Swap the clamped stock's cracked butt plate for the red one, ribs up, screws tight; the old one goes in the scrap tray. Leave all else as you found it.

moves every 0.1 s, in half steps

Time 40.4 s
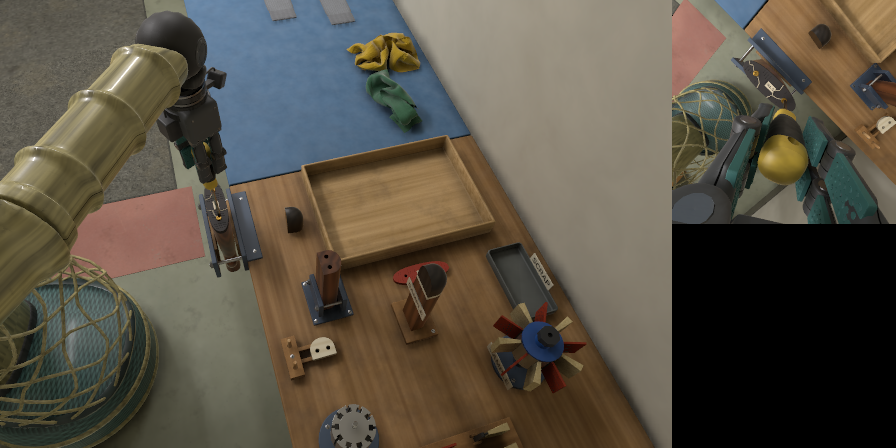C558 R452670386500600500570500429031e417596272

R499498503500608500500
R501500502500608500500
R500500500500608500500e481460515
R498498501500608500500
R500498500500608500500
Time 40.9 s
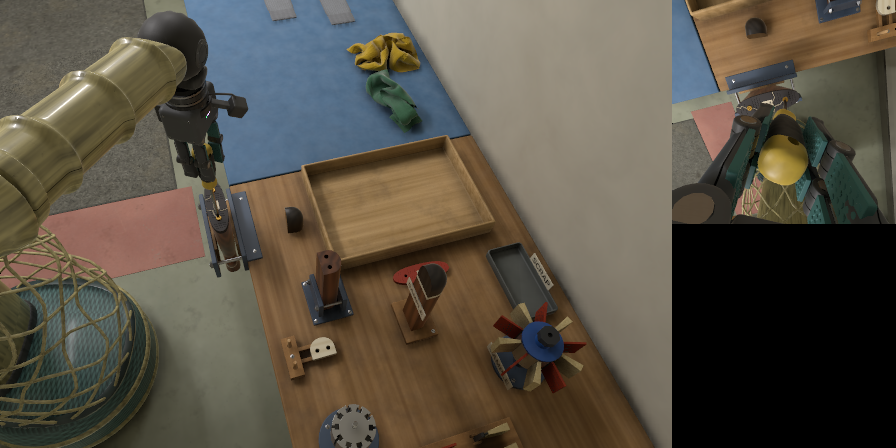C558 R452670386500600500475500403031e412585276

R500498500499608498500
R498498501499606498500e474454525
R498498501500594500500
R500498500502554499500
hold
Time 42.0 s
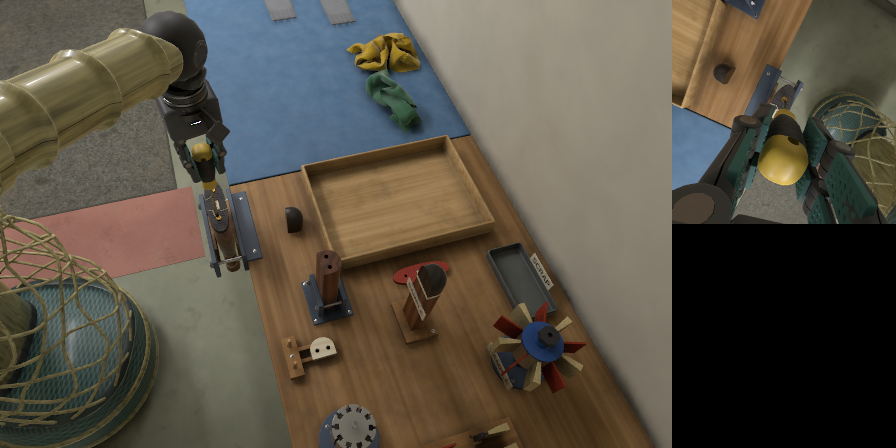C558 R452670386500600500411500455031e406574282

R500518500500486500500
R500518500500446500500
R500518500501410502500
R502518499501394502500
R502518499501390502500e532562470
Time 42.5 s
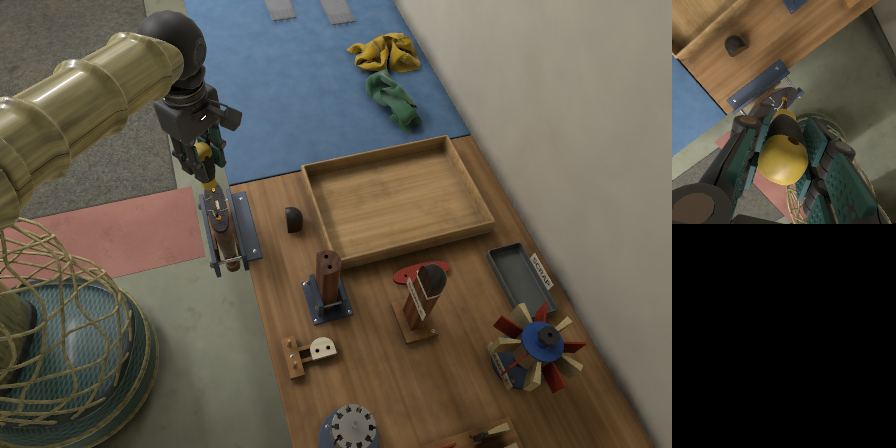C558 R452670386500600499449500414031e410581278

R500518500501390502500
R500518500501390502500
R499516498503390501500
R501516497503392501500
R502516499501392502500
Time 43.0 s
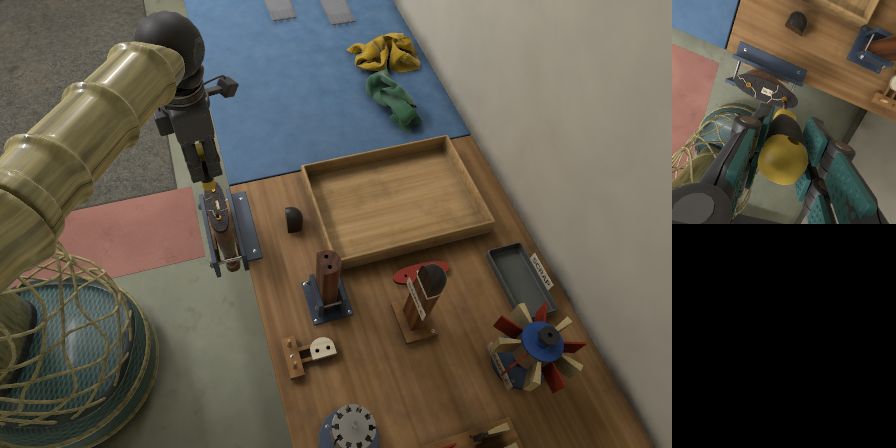C558 R451670386501600500547499412031e416593273

R503516501501394502500e522554486
R501516502501394502500e522554486
R500516500501394502500e519552485
R499516498501396502500
R502516499501396502500
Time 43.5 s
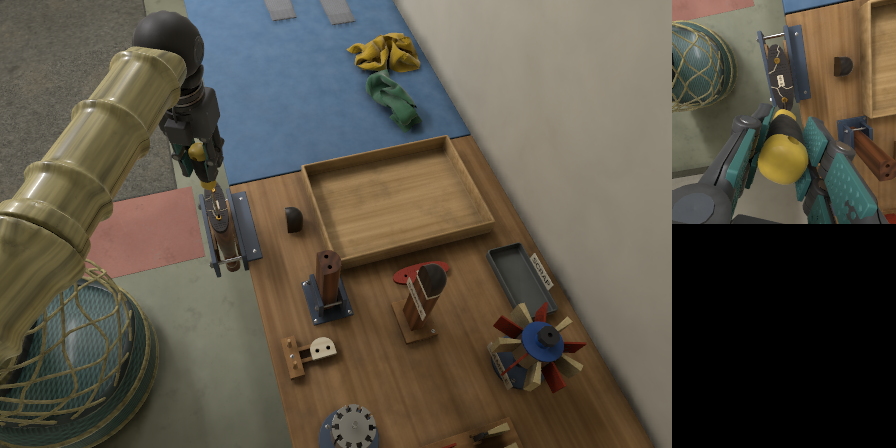C558 R451670386501600499598499481031e420604270

R502516499501396502500
R500516500501396502500
R500516500501394502500
R501516502501394502500e515544495
R501516502501396502500e515546495
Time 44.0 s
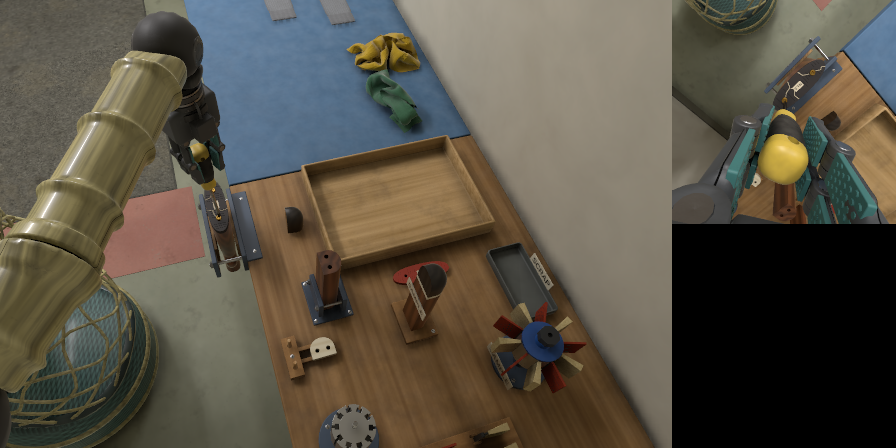C558 R451670385501600500571500571031e423612269

R501516502501396502500e513544494
R501516502501396502500e511540495
R501516502501396502500e511540495
R503516501502394504500e510538498
R503516501502394504500e509538496
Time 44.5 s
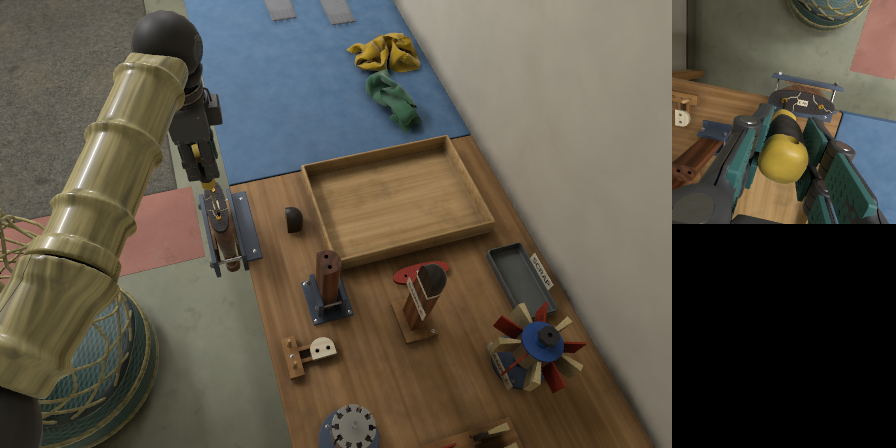C558 R451670385501600499472501596031e426620269

R501516502501412502500e507532497
R499516503503452501500e505524496
hold
R501516502
hold
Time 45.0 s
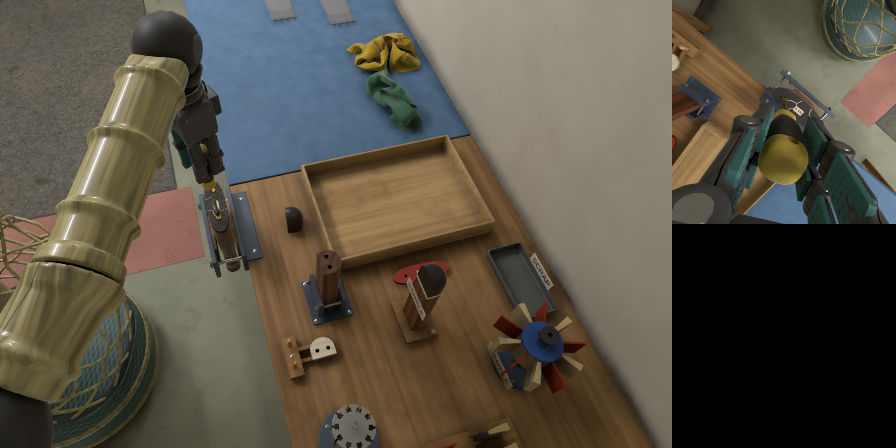C558 R451670385501600499436501577031e427623269

R501510502
R501500502
R501490502502516504500
R500490500503556501500
R498494501502588499500
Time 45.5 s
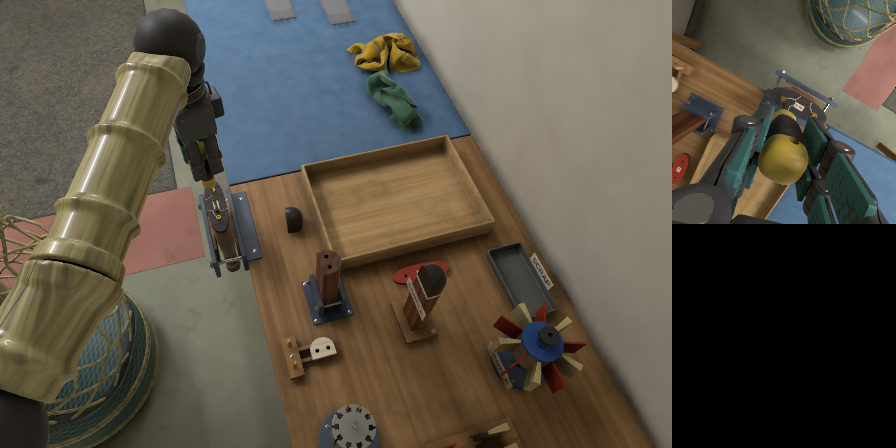C558 R452669385500600501460500592031e426621269

R498498501500600500500e493474503
R501500502500602500500
R503502501500602500500
R500498500500604500500e492474502
R498498501502604499500
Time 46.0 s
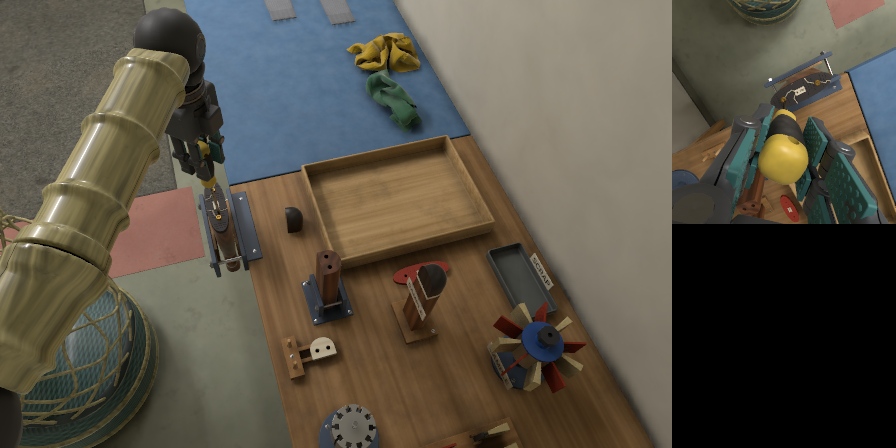C558 R452668386500600500545500589031e424613269

R500500500500602500500
R502500499500602500500
R501500502500602500500
R501500502502602499500e488472503
R500500500502604499500
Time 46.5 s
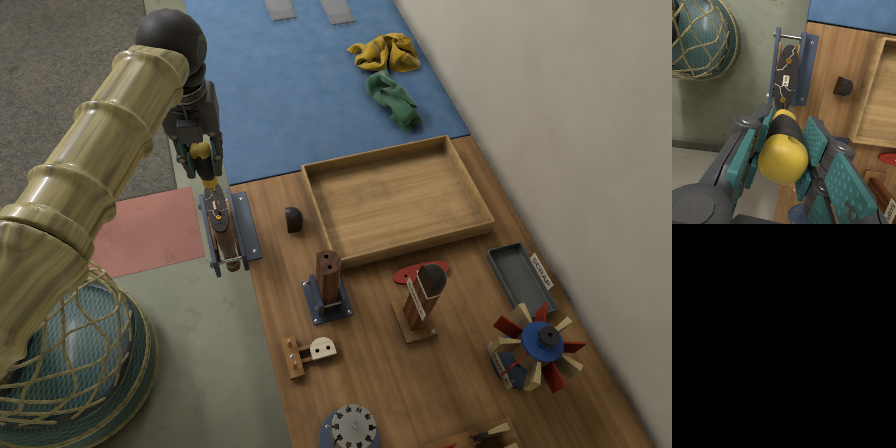C558 R452669386500600500600500504031e420604270

R500500500500604500500
R500498500500604500500e487464510
R499500503500606500500
R500500500500606500500
R502500499500606500500e483462512
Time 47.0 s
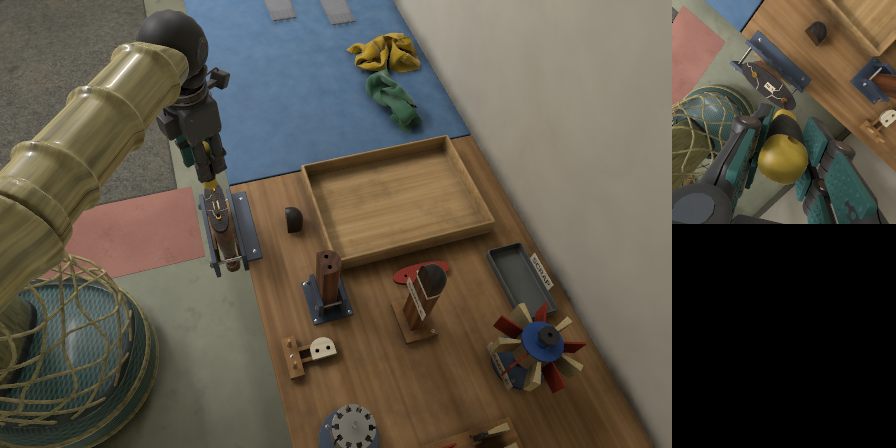C558 R452669385500600500557500418031e416594272

R500500500499608498500
R500500500499608498500
R499498503502608499500
R499498503502608499500e479458516
R500498500500608500500
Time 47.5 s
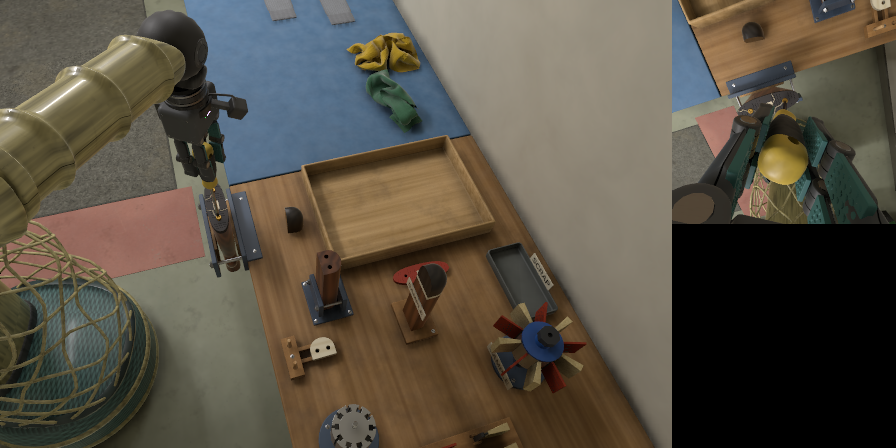C558 R452669386500600501469501405031e411582276

R500500500500608500500
R500498500500610500500
R498498501500582500500
R500498500500538500500
hold
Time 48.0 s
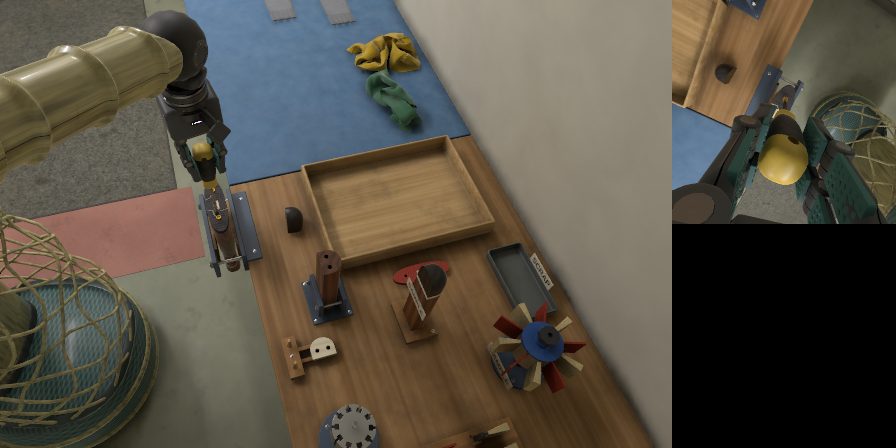C558 R452669386500600501411500455031e405572282

hold
hold
R498502501
R499506498
R499512498
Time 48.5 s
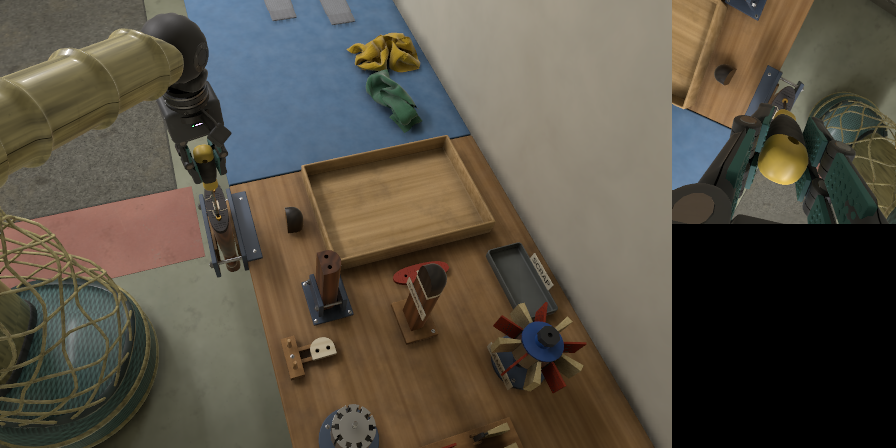C558 R453670385500600501411501455031e405572282

R500514500498492501500e510514498
R498514501498452501500
R500514500499410503500
R499514498500392504500
R499512498499390503500
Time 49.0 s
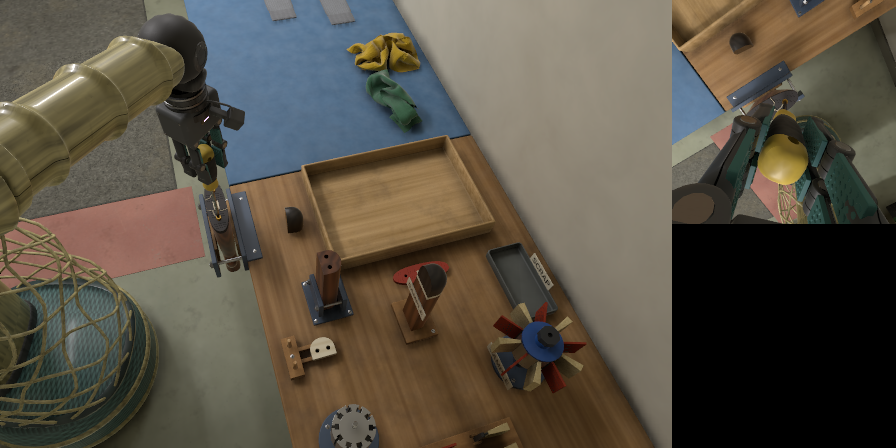C558 R452670385501600501457501410031e409580278

R497510499499392503500
R498510501496392502500
R500510500497390503500e528554485
R499510498497390503500e528554485
R499510498498392501500e525550487
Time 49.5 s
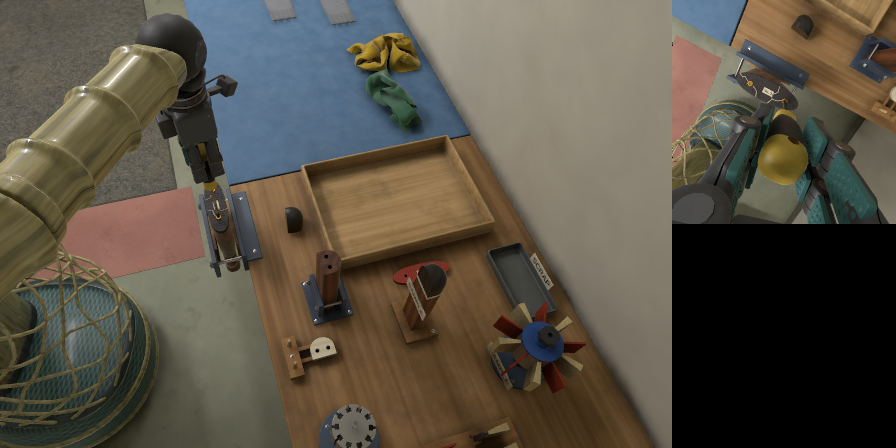C558 R452670386500600501554501416031e415593272

R499510498498392501500
R500510500498390501500
R500510500498392501500
R500510500498396501500
R500510500498396501500e517542494
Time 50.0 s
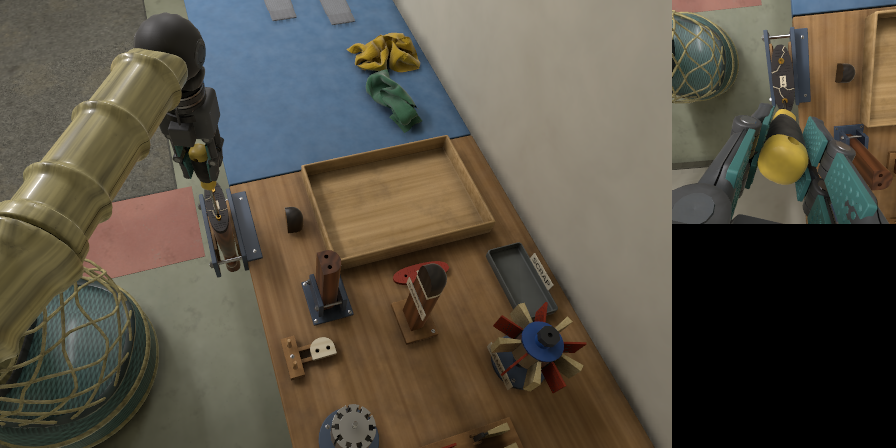C558 R451670385500600500600500500031e419602270

R500510500500394500500e516546493
R500510500500396500500e514542492
R501510502500396500500
R501510502500396500500
R501510502501396502500
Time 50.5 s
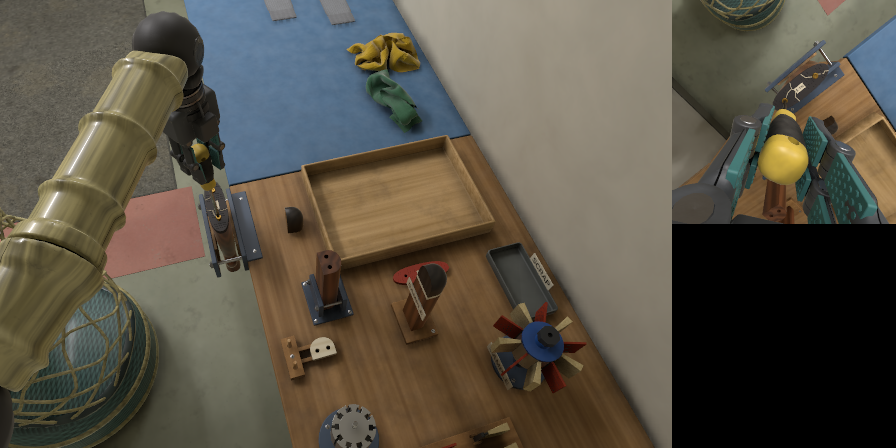C558 R451670385500600499564500577031e423611269

R501510502501396502500
R501510502501394502500e513542494
R501508502503394501500e511542495
R501508502503396503500e509542491
R501508502502396504500
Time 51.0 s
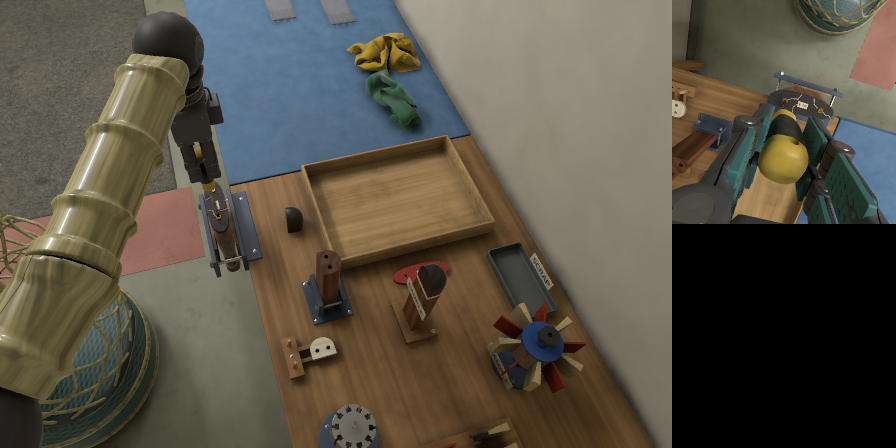C558 R451670385501600499463501593031e425619269

R499508503502412504500
R499508503503452503500
R499510503503484503500
hold
hold
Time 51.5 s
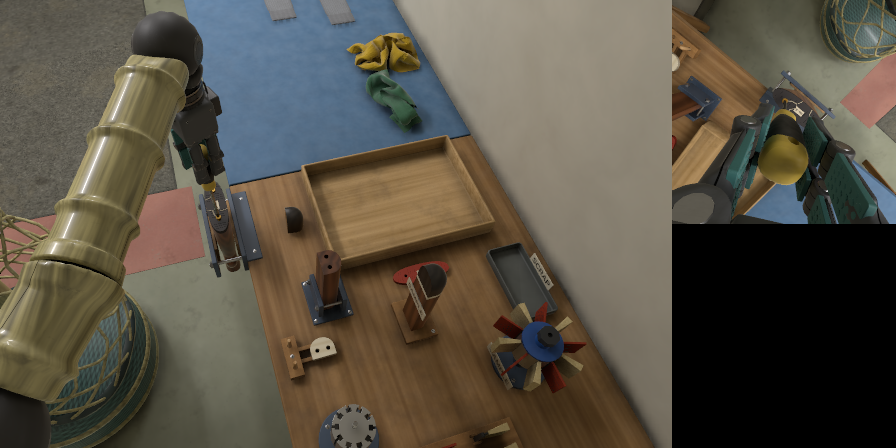C558 R451670385501600499436502577031e426622269

R499496503
R499486503503506503500
R499486503503544503500
R498494501503582501500e493480499
R498500501500600500500
